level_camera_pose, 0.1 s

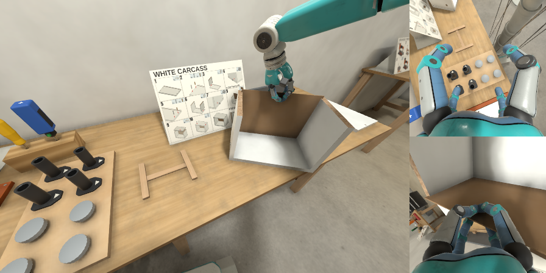R 284 230 465, 49 87 -2, -50 30 81, 0, tips 0 -4 121, 6 0 122, 0 10 121, -9 0 121. L -411 67 143, 64 77 2, 56 -45 -69, 110, tips 0 61 123, 62 0 123, 0 -62 123, -62 0 123. Base. Head -15 42. Camera 426, 0 67 74, 100 0 0
R571557366549587498450530581000t500500500i500500500m500500500r500500500 L397517286564577502556455431110t500500500i500500500m500500500r500500500 B500500500 E500500

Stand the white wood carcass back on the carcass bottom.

R571559366549587498450530581000t503536458i461500425m505461459r534497469 E501500
